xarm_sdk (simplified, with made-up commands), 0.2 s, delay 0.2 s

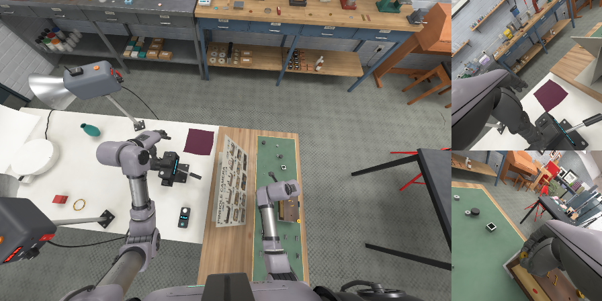R 311 -326 112, 1 -1 -100, 21 -98 1, 5, tips 14 37 123, 22 61 126, 5 53 124, -12 43 56, -28 40 51. L 480 270 319, 0 0 -100, -94 34 0, 96, tips 15 12 123, 26 -105 124, 5 -106 125, -16 -106 122, -40 -102 103. Base. Head -3 69. Camera 216 -3 939, 36 -2 -93, -5 -100 0
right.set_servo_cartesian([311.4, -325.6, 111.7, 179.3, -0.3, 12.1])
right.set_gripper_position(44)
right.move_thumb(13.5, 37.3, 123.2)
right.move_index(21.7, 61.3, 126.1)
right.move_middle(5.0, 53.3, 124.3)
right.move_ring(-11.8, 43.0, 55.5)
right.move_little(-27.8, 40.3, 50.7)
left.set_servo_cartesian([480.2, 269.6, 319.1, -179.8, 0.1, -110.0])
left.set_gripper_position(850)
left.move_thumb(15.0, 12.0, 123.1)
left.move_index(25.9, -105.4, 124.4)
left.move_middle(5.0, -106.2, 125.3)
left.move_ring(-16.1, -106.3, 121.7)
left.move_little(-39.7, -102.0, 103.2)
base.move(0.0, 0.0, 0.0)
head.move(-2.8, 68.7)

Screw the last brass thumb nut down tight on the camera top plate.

right.set_servo_cartesian([312.1, -324.9, 111.9, 179.5, -0.1, 11.6])
right.set_gripper_position(81)
right.move_thumb(14.0, 34.9, 123.5)
right.move_index(21.8, 63.6, 126.3)
right.move_middle(5.0, 54.4, 124.3)
right.move_ring(-11.7, 43.0, 55.4)
right.move_little(-27.6, 40.4, 50.6)
left.set_servo_cartesian([480.5, 269.9, 319.4, -179.8, 0.1, -110.0])
base.move(-0.2, -0.1, 0.0)
